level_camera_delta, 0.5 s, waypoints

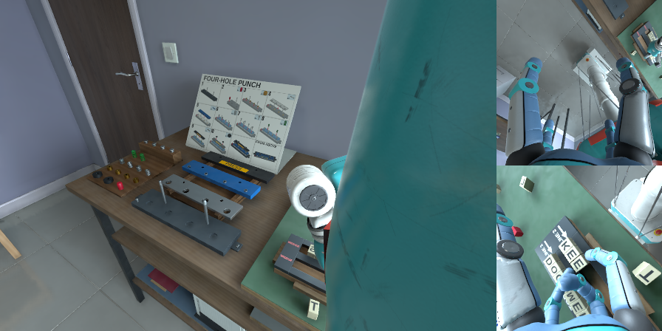R 199 406 232, 47 84 -27, -72 55 42, 73, tips 0 -104 101, 21 0 124, 0 -17 79, -20 0 123. L -202 -12 104, 0 100 0, 50 0 87, 126, tips 0 73 123, 73 0 123, 0 -73 123, -73 0 123. Base. Head -60 32. Camera 466, 0 53 85, 100 0 0

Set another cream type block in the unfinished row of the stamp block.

R500467500500500500499t500499500i500500499m500500500r498500500 L500500500 B500500500
